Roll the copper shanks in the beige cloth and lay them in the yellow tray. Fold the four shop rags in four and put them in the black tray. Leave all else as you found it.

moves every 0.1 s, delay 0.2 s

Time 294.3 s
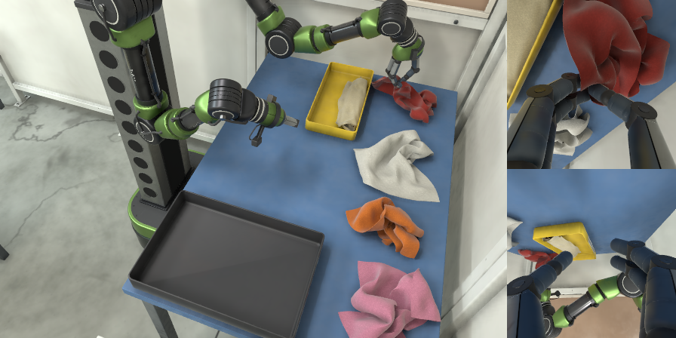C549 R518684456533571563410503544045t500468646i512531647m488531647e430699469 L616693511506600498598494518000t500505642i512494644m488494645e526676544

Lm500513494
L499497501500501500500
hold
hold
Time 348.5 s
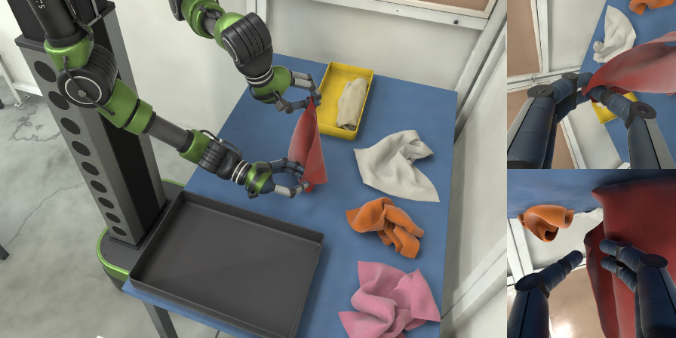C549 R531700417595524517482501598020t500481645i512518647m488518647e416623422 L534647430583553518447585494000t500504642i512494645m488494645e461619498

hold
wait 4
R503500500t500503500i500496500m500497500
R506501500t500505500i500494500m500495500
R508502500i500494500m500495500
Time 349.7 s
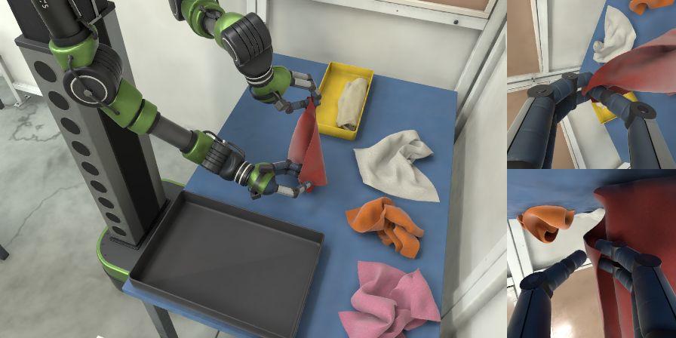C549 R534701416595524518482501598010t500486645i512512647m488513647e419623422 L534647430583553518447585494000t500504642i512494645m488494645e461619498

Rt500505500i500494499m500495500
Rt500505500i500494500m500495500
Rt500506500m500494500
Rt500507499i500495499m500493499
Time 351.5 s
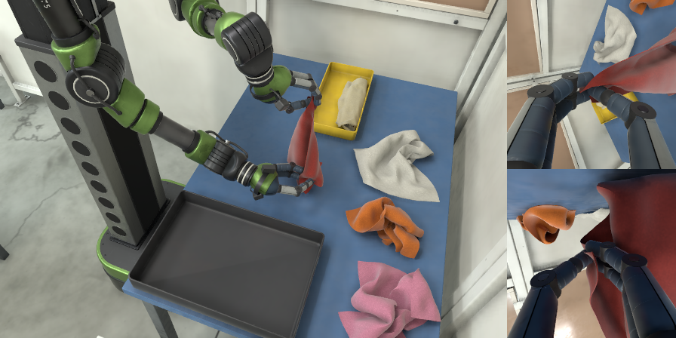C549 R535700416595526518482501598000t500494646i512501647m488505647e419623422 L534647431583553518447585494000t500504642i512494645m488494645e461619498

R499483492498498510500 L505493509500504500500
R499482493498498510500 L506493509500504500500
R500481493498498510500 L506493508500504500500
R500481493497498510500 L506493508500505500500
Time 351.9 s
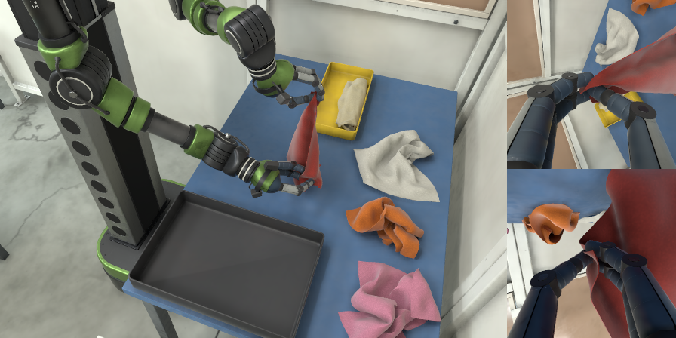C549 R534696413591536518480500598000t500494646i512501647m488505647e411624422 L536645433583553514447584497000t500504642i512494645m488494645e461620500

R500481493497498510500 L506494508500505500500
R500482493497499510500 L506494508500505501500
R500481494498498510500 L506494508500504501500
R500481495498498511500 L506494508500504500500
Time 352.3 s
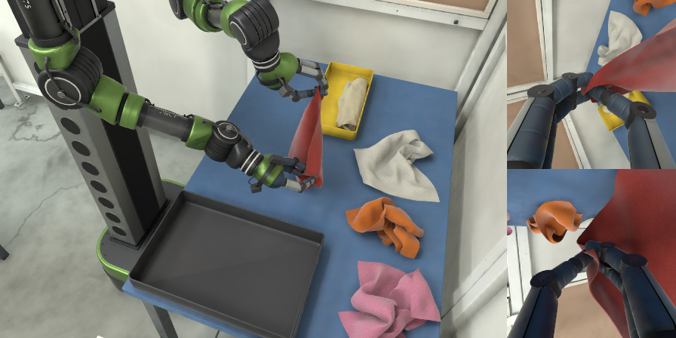C549 R535691410586547519478501598000t500494646i512501647m488505647e406624422 L538643435584554510446584500000t500504642i512494645m488494645e460620503

R500482495498498511500 L506494509500504500500
R500482495497498511500 L506495509500505500500
R500482496497498510500 L506495508500505500500
R500482496497497509500 L506495508500505500500
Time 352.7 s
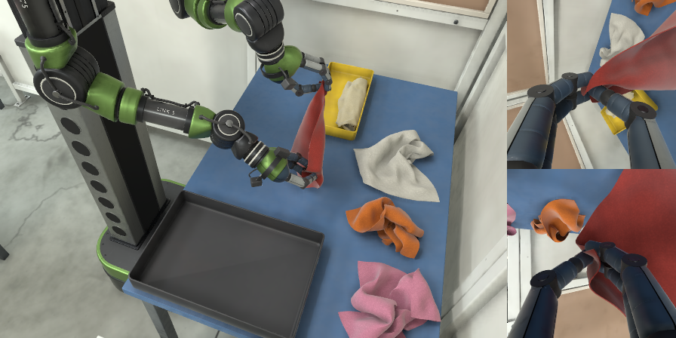C549 R535685408580557519477500597000t500494646i512501647m488505647e405624422 L540641437584554506446584502000t500504642i512494645m488494645e460621505

R500482496496496508500 L506495508500504500500
R500482496494495506500 L506496508500504500500
R500482496492494505500 L506496509500504500500
R500482496492493504500 L506497509500505500500
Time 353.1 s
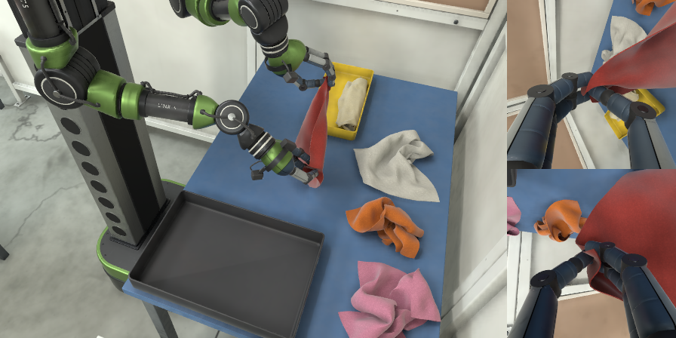C549 R535680406573566519474501597000t500494646i512501647m488505647e406624422 L543640440584554501446584505000t500504642i512494645m488494645e460621507

R501482497492492503500 L506497508500505501500
R501482497492492502500 L506497508500505501500
R501483498491493502500 L506497508500504500500
R501483498491493503500 L506498508500504500500
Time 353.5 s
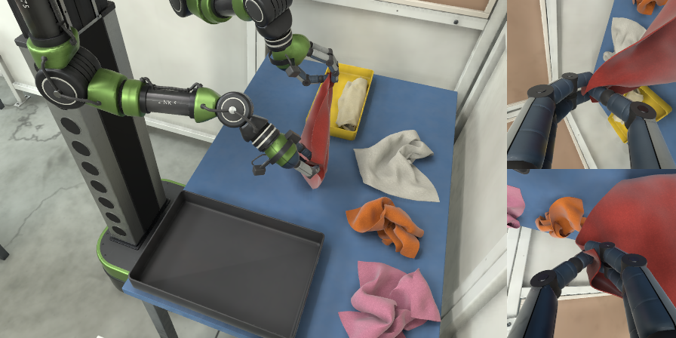C549 R535674405568571519467507594000t500494646i512501647m488505647e406624422 L545639442584555497446584508000t500504642i512494645m488494645e460622509

R501483498492493503500 L506498508500505500500
R501483498492492503500 L506499508500505500500
R501483499492492503500 L506499508500505500500
R501483499492492503500 L506499509500504500500
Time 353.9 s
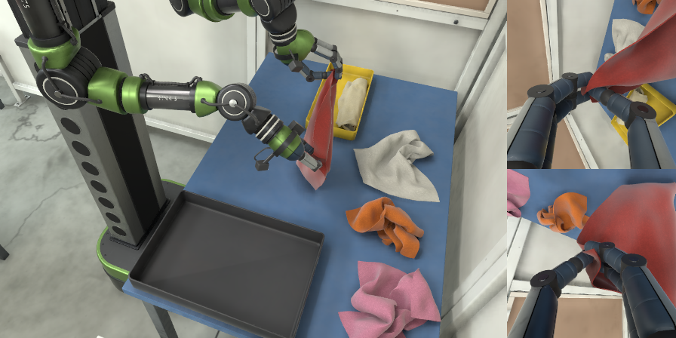C549 R535669404564575517459515590000t500494646i512500646m488505647e407624422 L547638444583555493446583511000t500504642i512494645m488494645e460622510

R501484499491493503500 L506499509500504500500
R501484499491493502500 L506500508500504500500
R501484500492493502500 L506500508500505501500
R501484501492493502500 L506501508500505501500
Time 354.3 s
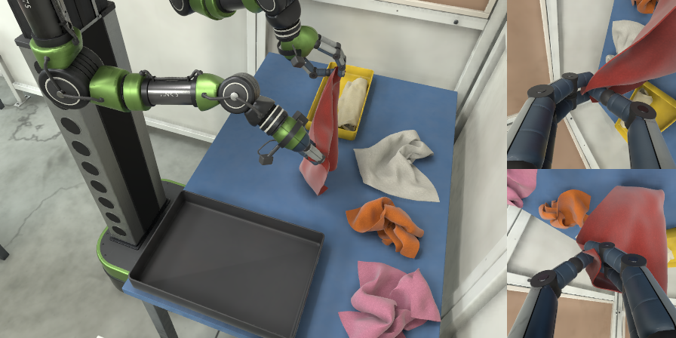C549 R536664403560578515450522584000t500494646i512500646m488505647e408624422 L549638447582555488446583514000t500504642i512495645m488494645e459622512

R502484501492493503500 L506501508500505500500
R502484501492492503500 L506502508500505500500
R502484502492492503500 L506502508500504500500
R502484502492492503500 L506502509500504500500
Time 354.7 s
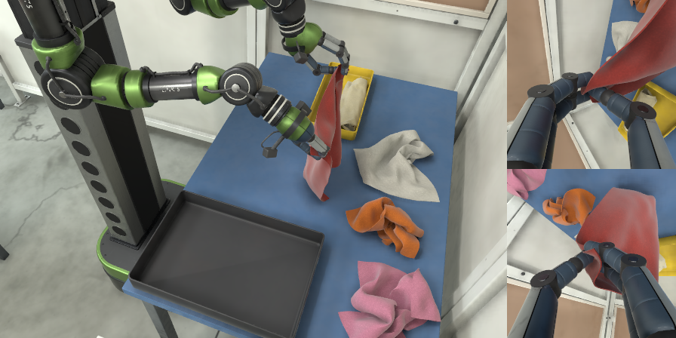C549 R536659403557581512443528578000t500494646i512500646m488505647e409624422 L552639449581556484446583517000t500504642i512495645m488494645e459622513

R502484502491493503500 L506502508500505500500
R502484503491493503500 L506502508500505500500
R502484503491493503500 L506502508500505500500
R502484504492492503500 L506502508500504501500
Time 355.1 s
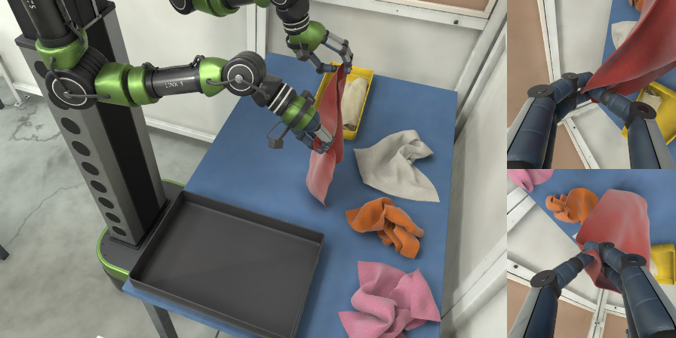C549 R537654403553584510436532570000t500494646i512500646m488505647e411624421 L554640451580556480447583520000t500504642i512495645m488494645e459623515

R502484504492492503500 L506502508500504501500
R503484504492492502500 L506503508500504501500
R503484504492493502500 L506503508500505500500
R503484505492493503500 L506503508500505500500
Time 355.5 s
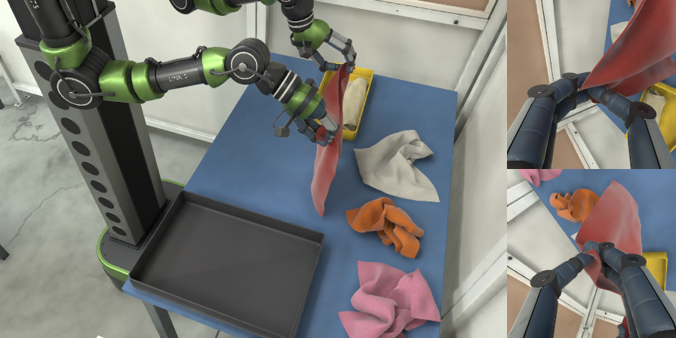C549 R538649404549587506429536561000t500495646i512500646m488505647e414624421 L556641454579557476448582522000t500504642i512495645m488494645e459623516

R503484506492493503500 L505503508500505500500
R502487505493494502500 L504502507
R501490504495495502500 L503502505500503500500
L502501503
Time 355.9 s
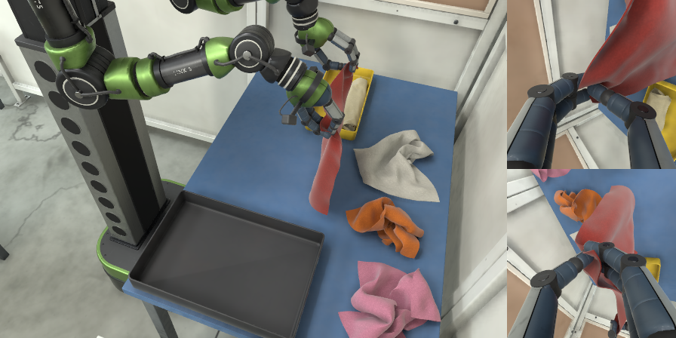C549 R539644405546589501423539551000t500495646i512500646m488505647e417623421 L559642456577557471449582525000t500504642i512495645m488494645e459623516

hold
hold
hold
hold
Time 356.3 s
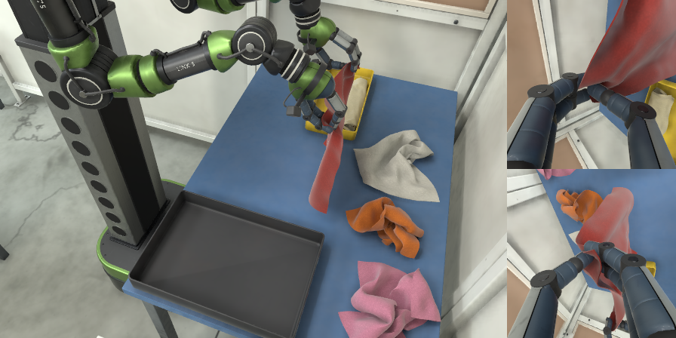C549 R540642406545590499421540546000t500495646i512500646m488505647e418623421 L560642457576557469449582527000t500504642i512495645m488494645e459623517

hold
hold
R499499500
hold
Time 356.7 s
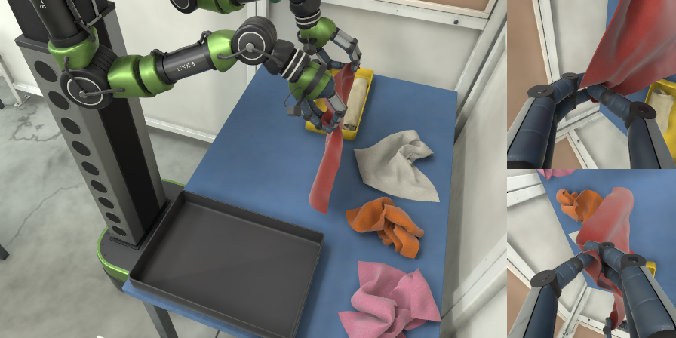C549 R540642406545590500421540546000t500495646i512500646m488505647e418623421 L560642457576557469449582527000t500504642i512495645m488494645e459623517

hold
hold
hold
hold
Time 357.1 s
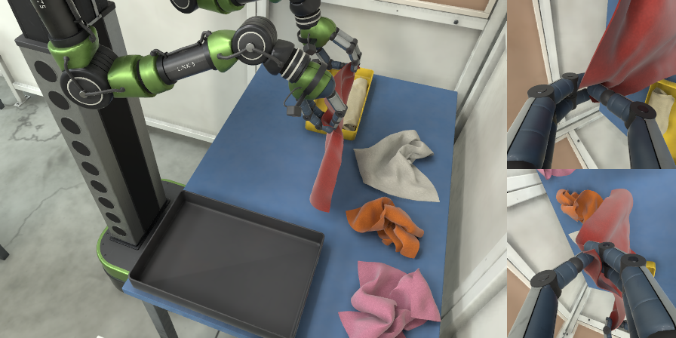C549 R540642406545590500421540546000t500495646i512500646m488505647e418623421 L560642457576557469449582527000t500504642i512495645m488494645e459623517

hold
hold
hold
hold
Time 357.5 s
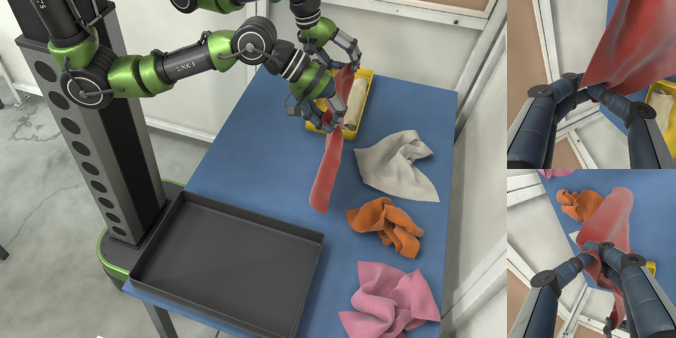C549 R540642406545589500421540546000t500495646i512500646m488505647e418623421 L560642457576557469449582527000t500504642i512495645m488494645e459623517

hold
hold
hold
hold
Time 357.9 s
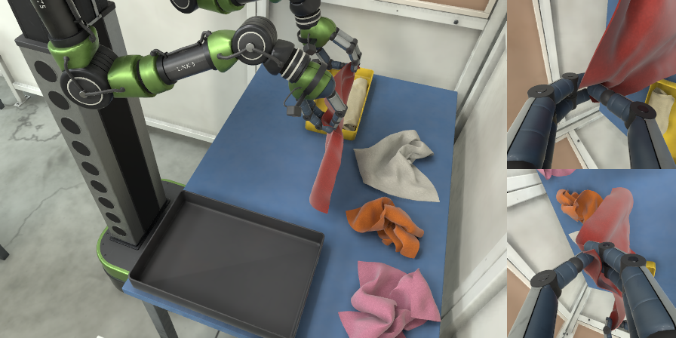C549 R540642406545589500421540546000t500495646i512500646m488505647e418623421 L560642457576557469449582527000t500504642i512495645m488494645e459623517

hold
hold
hold
hold
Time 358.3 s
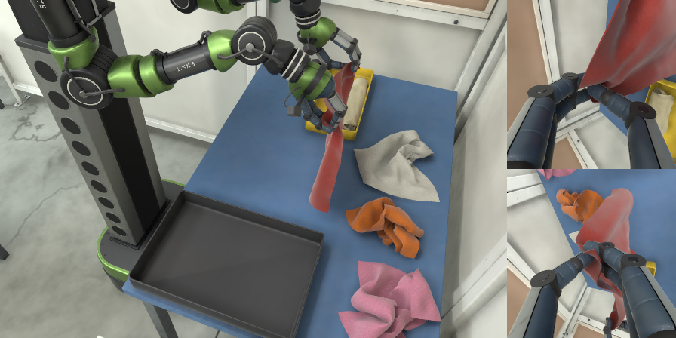C549 R540642406545589500421540546000t500495646i512500646m488505647e418623421 L560642457576557469449582527000t500504642i512495645m488494645e459623517

hold
R496503500499500500500 L497503501500500501500
R494508500 L494508502
R490515500498499501500 L491515503500499502500
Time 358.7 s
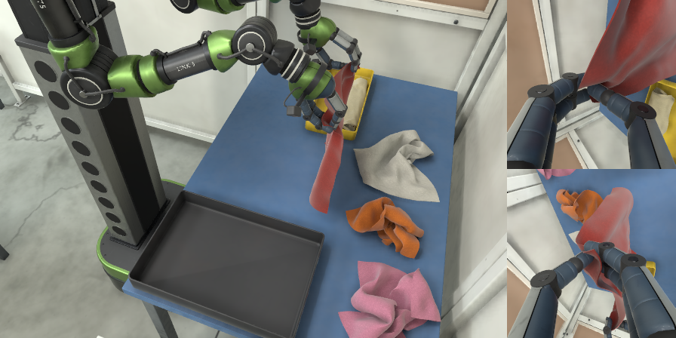C549 R540642406545589500421540546000t500495646i512500646m488505647e418623421 L560642457576557469449582527000t500504642i512495645m488494645e459623517

R486520500498498502500 L487520504500499503500
R483522500497497503500 L485522505501499504500
R482523501497497503500 L483523505501500504500
R481522503 L482522506501500504500
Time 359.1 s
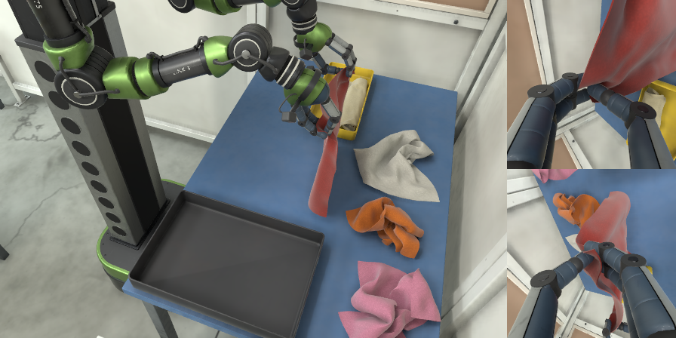C549 R537647406543590498420540544000t500495646i512500646m488505647e415623421 L557648458575559470447580526000t500504642i512495645m488494645e457623518

R480521504499499502500 L481521507
R479520506500499502500 L480519508501500503500
R478519507501500502500 L478519509
R477518508501500502500 L477517509501500503500
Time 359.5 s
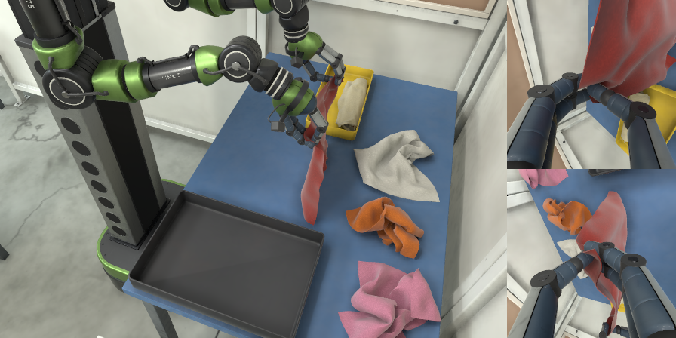C549 R530655407541591497417538542000t500495646i512500646m488505647e408624422 L551656460572563471443578527000t500504642i512495645m488494645e452624522

R476517509501500502500 L476517510
R476517509501499502500 L476516510501500503500
R476517510501499502500 L476517509501500503500
R476517509501500502500 L476517509
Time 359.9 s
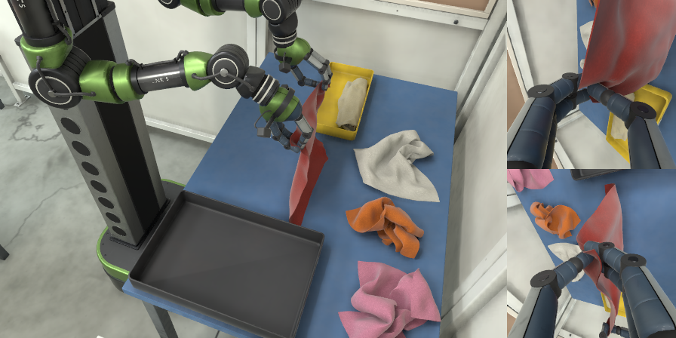C549 R524660409539592498417536542000t500495646i512500646m488505647e402624422 L544661463571565472441576528000t500504642i512495645m488494645e448624525

R476517510501500503500 L476516509501500502500
R476516510 L476516510501500503500
R475516510501499502500 L476515510501500503500
R475515509501499502500 L476515510501500503500
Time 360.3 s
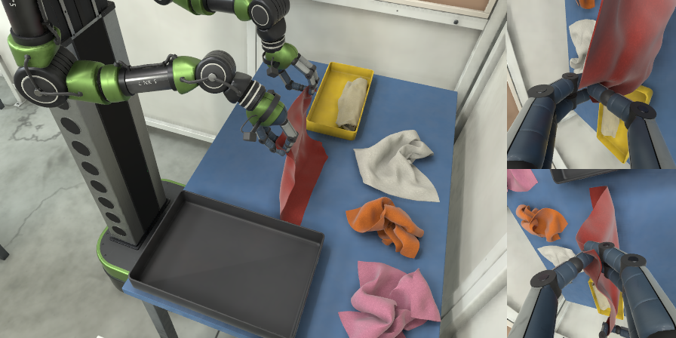C549 R516666412536593500416533542000t500495646i512500646m488505647e395623422 L537667466569567472439574529000t500504642i512495645m488494645e442623529

R475515510 L475515510
R475515510501500502500 L475515510501500502500
R475515510500500502500 L474515510501500502500
R474514510501500502500 L474514510501500502500
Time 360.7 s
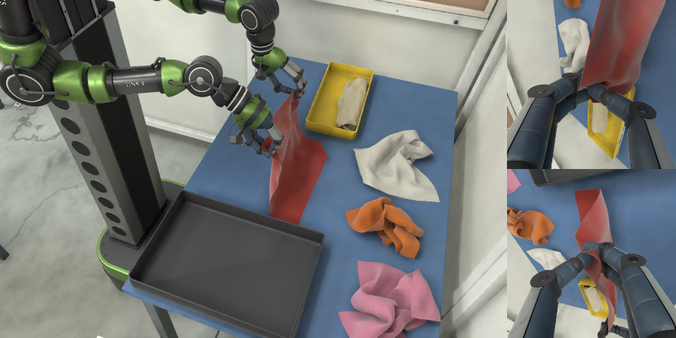C549 R508671415534594501415531542000t500495646i512500646m488505647e389622422 L529672469567569473437572530000t500504642i512495645m488494645e437623533

R474513510501500502500 L474513510
R473513510501500502500 L474513510500500502500
R474513510501499502500 L474513510500500502500
R474514511501499502500 L474513511501500502500
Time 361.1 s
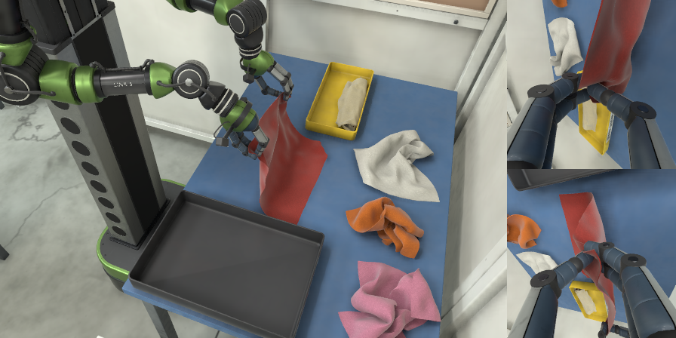C549 R500676418532595501414529542000t500494646i512500646m488505647e382620421 L521677472565571474436570530000t500504642i512495645m488494645e433621539

R474513510501499502500 L474513511501500502500
R474513511500500502500 L474513511501501502500
R474513510500500502500 L475512510
R478511509500500502500 L478510508500500502500
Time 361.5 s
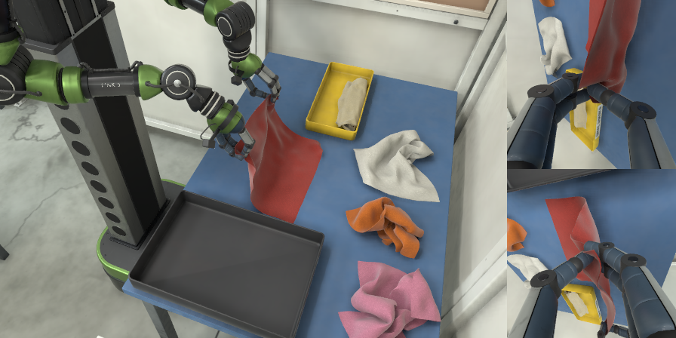C549 R492680422530595503413527542000t500494646i512500646m488505647e376618419 L513681476564573475434569531000t500504642i512495645m488494645e428619544

R482509506 L483508507500500502500
R490505504501500501500 L489505504
R495503502
hold
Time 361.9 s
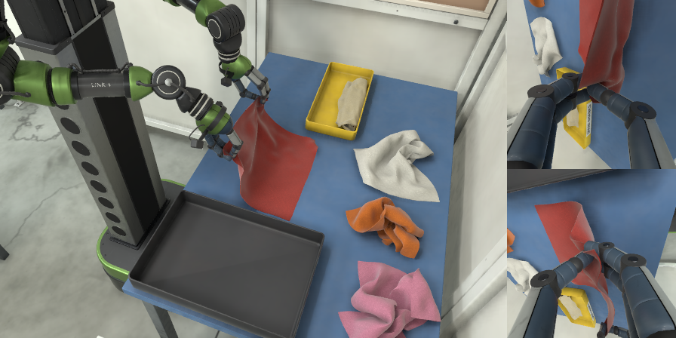C549 R485684425529596503413525542000t500494646i512500646m488505647e371616415 L506684478562574475433567531000t500504642i512495645m488494645e426617549

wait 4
L500500500
R500500501 L501500499
hold
hold
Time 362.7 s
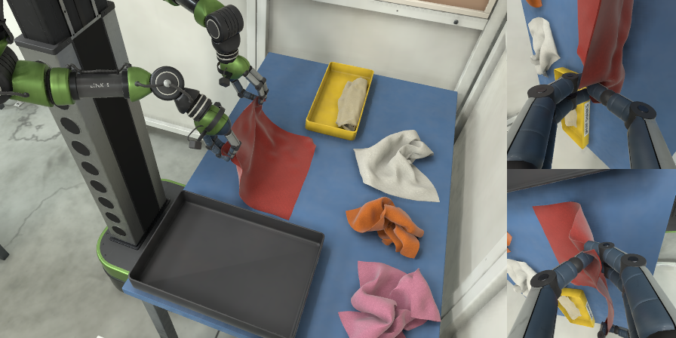C549 R484684425528596503413524542000t500494646i512500646m488505647e371616415 L505685479562574475433567531000t500504642i512495645m488494645e425617550

hold
hold
R497500501 L497500502
R494500502500500501500 L494500504501500500500
R490501503 L490501506
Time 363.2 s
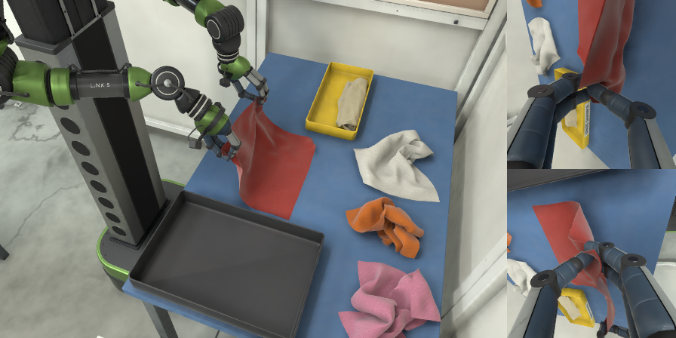C549 R484684425528596503413524542000t500494646i512500646m488505647e371616415 L505685478562574475433567531000t500504642i512495645m488494645e425617550

R487501504500499501500 L488501508501500501500
R485501505500499501500 L486501509
R484501506 L485501510
R483501506501500502500 L484501510501500501500
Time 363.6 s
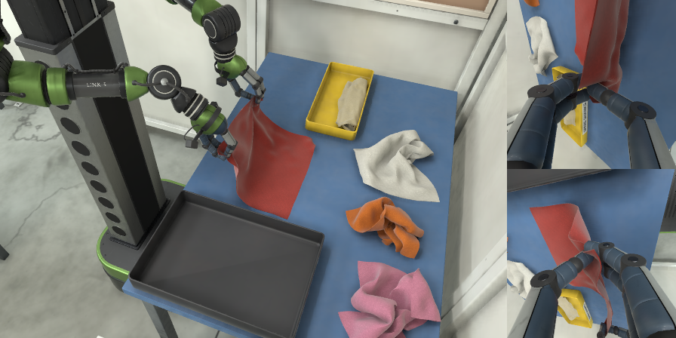C549 R481685426527596503412523542000t500494646i512500646m488505647e369615414 L502685480562575475432566532000t500504642i512495645m488494645e424616552

R484501506 L485501509
R484501506501500502500 L485501509
R484502506 L486501509500500501500
R486501505 L487501509
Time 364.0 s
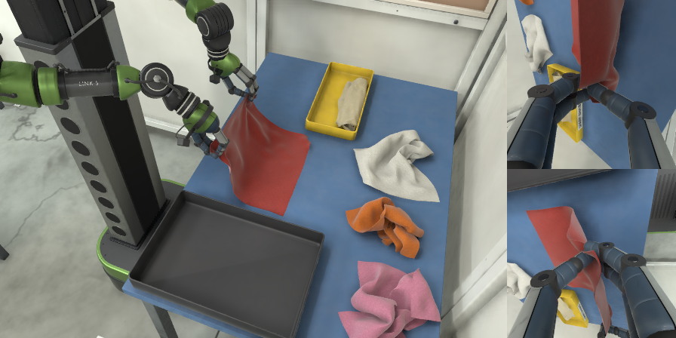C549 R476685428526597504412522542000t500494646i512500646m488505647e366614410 L497686483561576476432565532000t500504642i512495645m488494645e422614556

R489501504500499501500 L490501507500500501500
L493500504
R497500502500500501500
R499500501
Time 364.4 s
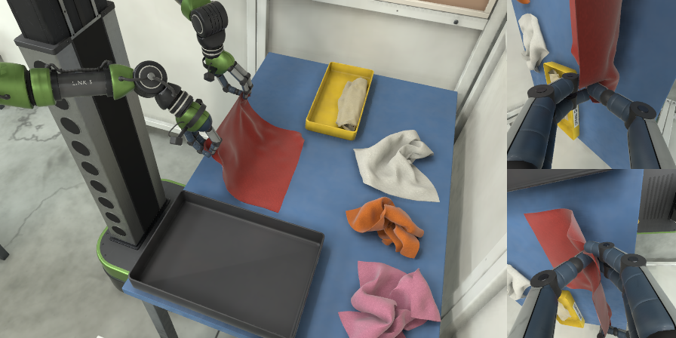C549 R472686430525597505411521541000t500494646i512500646m488505647e364612407 L494686486560576476431565533000t500504642i512495645m488494645e421612560

L500500500
hold
hold
R503501497500500502500 L503501497501500502500
R507502493500500503500 L506502493501500503500
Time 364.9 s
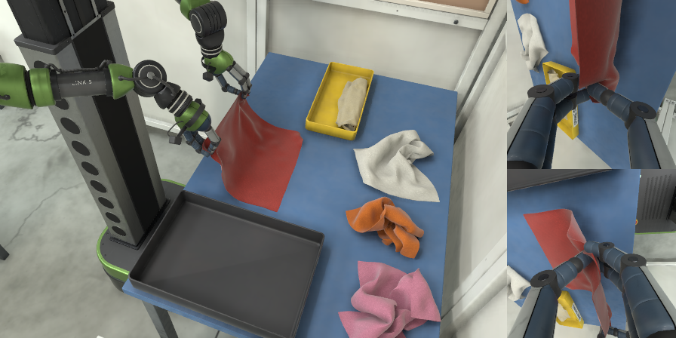C549 R471686430524597505411520541000t500494646i512500646m488505647e364612406 L493686486560576476431564533000t500504642i512495645m488494645e421612561

R512503487500499506500 L511503487502500505500
R516504483499499508500 L515504484503500507500
R520504481499499509500 L518504482503500508500
R521505482499499509500 L520505482503500509500
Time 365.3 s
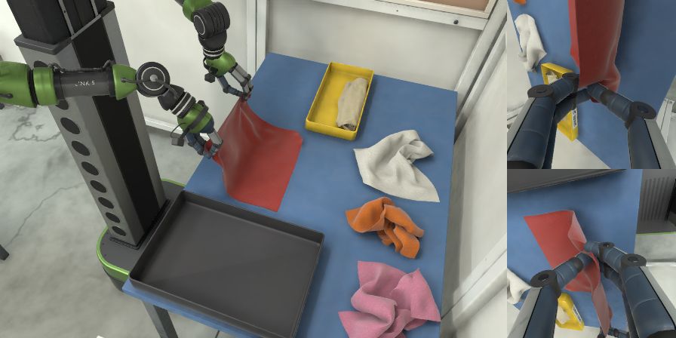C549 R473686428521598505411517541000t500494646i512500646m488505647e365613410 L494687484558578477429562533000t500504642i512495645m488494645e422614557

R522505483501499509500 L521506483503500509500
R522505485502499509500 L522506484504500509500
R522506486503499510500 L522506486504500509500
R523506488503499510500 L523506488504500509500
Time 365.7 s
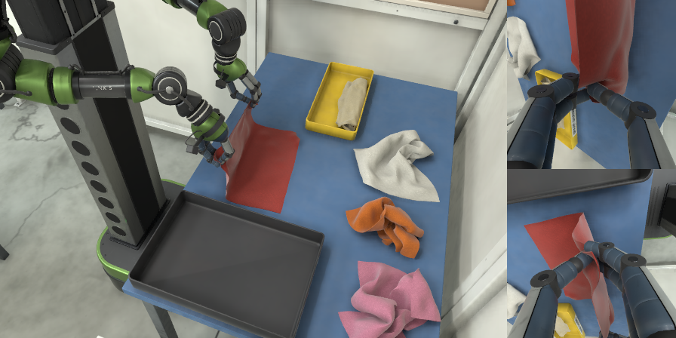C549 R479688422511599504409508540000t500494646i512500646m488505647e373617418 L500688479550584480424554535000t500504642i512495645m488494645e428619547

R523507490503499510500 L524507490504500509500
R524508491503499510500 L524508491503500509500
R523509491503499510500 L524510492503500509500
R523511491504499509500 L523511492503500508500
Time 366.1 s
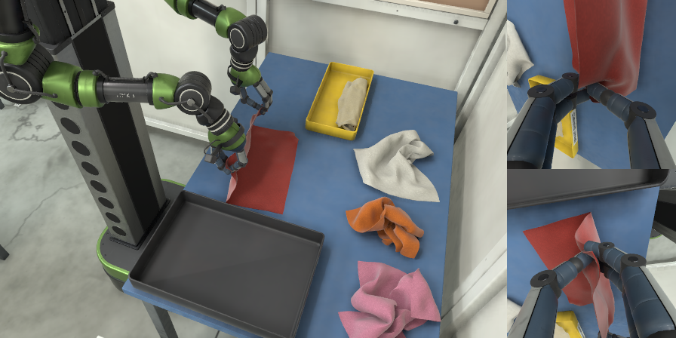C549 R486690418500600508408497539000t500494646i512500646m488505647e385621422 L508691474542589484419545538000t500504642i512495645m488494645e436622536

R522512492504499509500 L522512492503500507500
R522514492504500509500 L521513492503500507500
R521515493503500509500 L520515493503500507500
R521516493503500508500 L520516493503500507500
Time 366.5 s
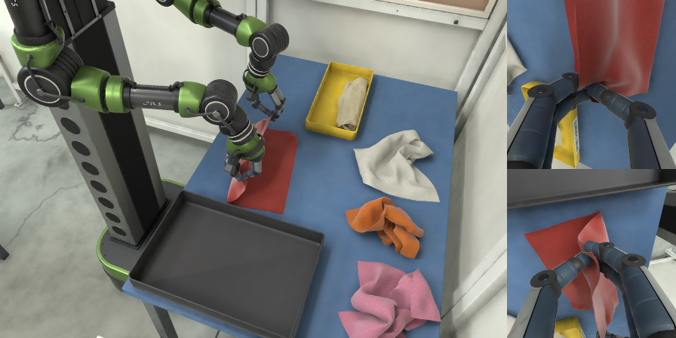C549 R494694415489599512409485538000t500494646i512500646m488505647e399623423 L515695472533593487415535539000t500504642i512495645m488494645e446624526

R520518493503499508500 L519517494503500507500
R520519493503499508500 L518517493503500507500
R519520493503499508500 L517518494503500506500
R518520494503499508500 L517519494502500506500
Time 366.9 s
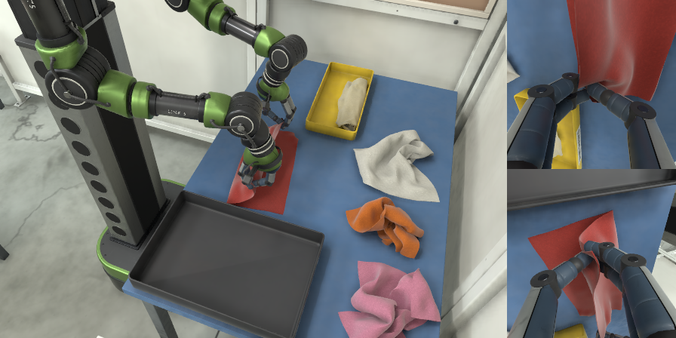C549 R501700413479596516411474537000t500494646i512500646m488505647e413624421 L522700469525596490412527540000t500503642i512495645m488494645e456623519

R516521494503499507500 L516520495502500505500
R515521494503500506500 L514520495502500505500
R512519495502500505500 L511518496502500504500
R509515496501500504500 L508514497
